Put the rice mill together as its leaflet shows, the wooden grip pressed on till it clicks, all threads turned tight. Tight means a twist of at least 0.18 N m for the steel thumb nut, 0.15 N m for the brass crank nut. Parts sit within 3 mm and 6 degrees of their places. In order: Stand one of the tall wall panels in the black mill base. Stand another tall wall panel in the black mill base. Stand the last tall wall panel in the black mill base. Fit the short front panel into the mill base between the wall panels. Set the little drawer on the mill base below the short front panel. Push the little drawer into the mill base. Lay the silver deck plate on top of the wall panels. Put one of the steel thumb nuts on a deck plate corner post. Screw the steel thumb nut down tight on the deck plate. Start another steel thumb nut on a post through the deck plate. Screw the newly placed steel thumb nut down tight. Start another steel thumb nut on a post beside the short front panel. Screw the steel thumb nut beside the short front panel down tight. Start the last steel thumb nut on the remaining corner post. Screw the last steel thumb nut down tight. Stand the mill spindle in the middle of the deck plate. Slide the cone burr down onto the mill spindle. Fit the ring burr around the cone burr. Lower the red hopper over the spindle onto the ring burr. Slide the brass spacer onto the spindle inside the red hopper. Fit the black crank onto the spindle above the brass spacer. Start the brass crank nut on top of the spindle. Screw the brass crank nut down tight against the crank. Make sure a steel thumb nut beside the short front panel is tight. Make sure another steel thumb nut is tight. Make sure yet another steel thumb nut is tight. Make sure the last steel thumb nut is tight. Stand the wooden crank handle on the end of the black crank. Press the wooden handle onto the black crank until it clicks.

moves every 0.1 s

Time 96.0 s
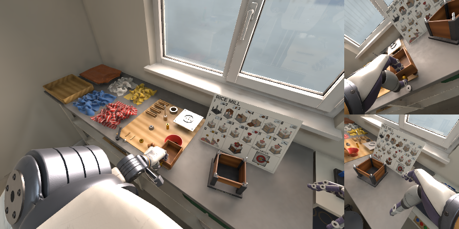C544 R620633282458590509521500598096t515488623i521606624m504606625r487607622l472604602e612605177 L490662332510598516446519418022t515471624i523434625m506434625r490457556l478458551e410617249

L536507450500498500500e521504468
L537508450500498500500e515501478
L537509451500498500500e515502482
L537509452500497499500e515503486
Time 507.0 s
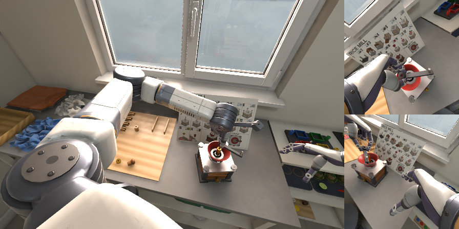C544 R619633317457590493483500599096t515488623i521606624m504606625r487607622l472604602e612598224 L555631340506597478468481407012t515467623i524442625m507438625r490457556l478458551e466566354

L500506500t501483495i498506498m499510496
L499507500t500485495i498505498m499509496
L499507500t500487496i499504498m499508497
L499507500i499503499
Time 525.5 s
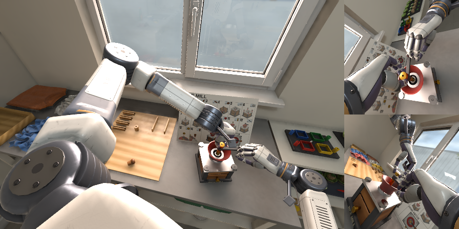C544 R574642330448570549449428548002t515538624i521555626m504555626r488556622l473558609e585623223 L555633341499600500407499463017t515470624i523437626m507439625r490457556l478458551e461548354

L500501501499533499500
L500502501499524500500
L500502500500520500500
L500502501500519500500e514482497
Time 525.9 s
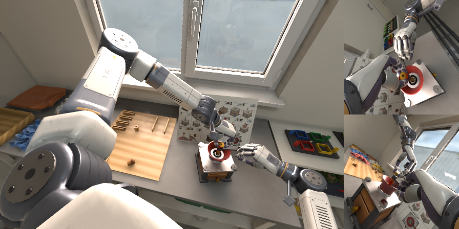C544 R574642331448570549449428547002t515538624i521555626m504555626r488556622l473558609e585623223 L555634342500600500400500500017t515470624i523437626m507439625r490457556l478458551e464539353

L500502501500518500500e504499500
L501502502500520501500
L500502501500525501500e484541505
L499501500499530501500
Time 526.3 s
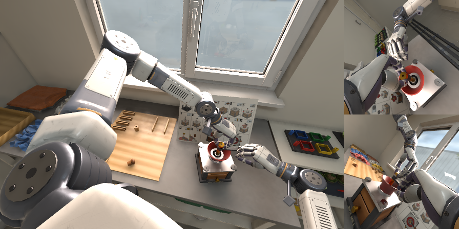C544 R574642331448570549449428547002t515538624i521555626m504555626r488556622l473558609e585623223 L556634342500600501404499526017t515470624i523437626m507439625r490457556l478458551e463544354

L498501500499533500500
L500501500499538500500
L501501500499547500500e523526499
L501501499499555501500
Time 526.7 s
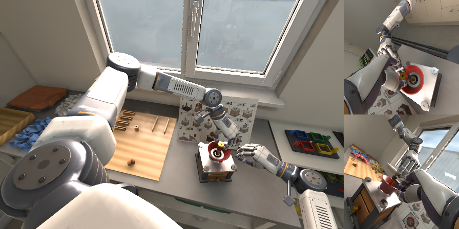C544 R574642331448570549449428548002t515538624i521555626m504555626r488556622l473558609e585623223 L555634342500600501428499569017t515470624i523437626m507439626r490457556l478458551e464558355

L501501500499560501500e551513495
L501501500499562501500
L501501500500563501500e560506488
L500501499500562501500e558501485
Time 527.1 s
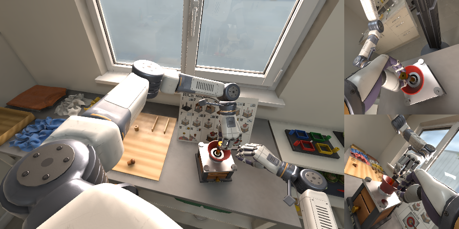C544 R574642330448570549449428548002t515538624i521555626m504555626r488556622l473558609e585623223 L555633342501600500499500600017t515470624i523437626m507439625r490457556l478458551e484561352

R500500500 L500501500500562501500
L500501500500562501500e547495481
L501501500500563501500
L501501500501554501500
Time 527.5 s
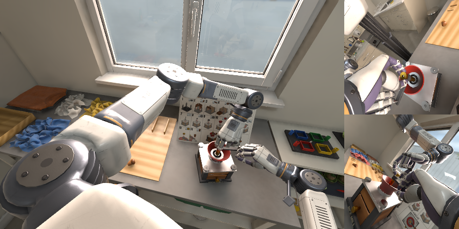C544 R574643331448570549449428547002t515538624i521555626m504555626r488556622l473558609e584623223 L555635342501600500572500569017t515470624i523437626m507439626r490457556l478458551e501561345

L500501500501533501500
L500500501501513500500
Lt500484495i499511496m499505498
hold
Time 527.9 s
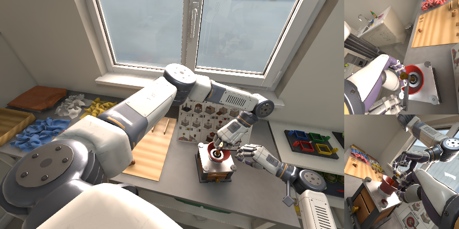C544 R574643330448570549449428547002t515538624i521555626m504555626r488556622l473558609e584623223 L555635342500600500589500545017t515470624i524437626m506439625r490457556l478458551e505560344

hold
L501500499500499500500t501488497i498508498m500504499
Lt501496499i499502499m500501499
L500500500500498500500t500501500i500499500m500499500
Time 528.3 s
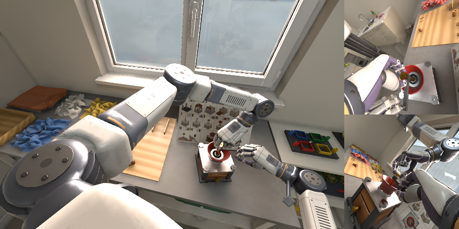C544 R574643330448570549449428547002t515538624i521555626m504555626r488556622l473558609e584623223 L555635342500600500589500546017t514470624i524437626m506439626r490457556l478458551e505561344

L500500501500494500500t500503500i500497500m500497500
L500500501500476500500t500505500i500495500m500495500e491500504
L500500500500455500500t501506500i500494500m500492500r500501502l500502504
L499499501500441500500t501503500i500496500r500502506l500501503
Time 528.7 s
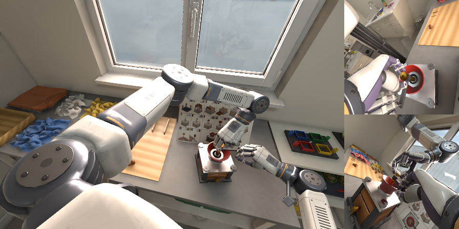C544 R574643331448570549449428547002t515538624i521555626m504555626r488556622l473558609e584623223 L555635342500600500572500569028t514476624i524432626m506433625r490458557l478459552e501561345

L498500501500438500500t501500500m501497500r500501504l501502506e457505518
L498500501500438500500l500500503
L499500500500438499500i500501500r500500502l500500503e446497517
L500499499500437499500l500500502
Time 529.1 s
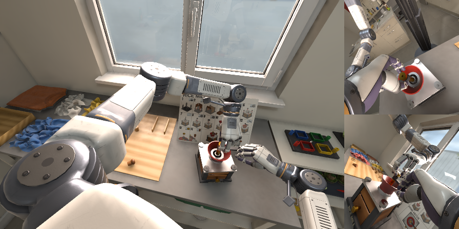C544 R574642330448570549449428548002t515538624i521555626m504555626r488556622l473558609e585623223 L555634342499600501499499600030t515476624i524430626m507430626r490459561l478460557e484562351

L500499499500438499500r500500502e442491510
L499499500500439499500r500500502
Re501499500 L499499500500441499500r500500502l501500501e455481503
L499499499500451499500r500500502
